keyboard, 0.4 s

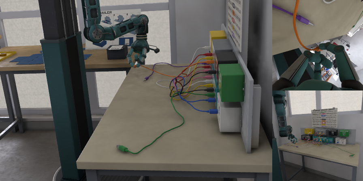R -34 473 1743, -25 70 -67, -26 -72 -65, 21, tips 0 30 105, 11 6 149, -12 7 150. Base. Camera 554, -2 33 94, 100 7 0

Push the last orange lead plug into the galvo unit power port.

> d17 r24 w7 k5 q23 j1 x15
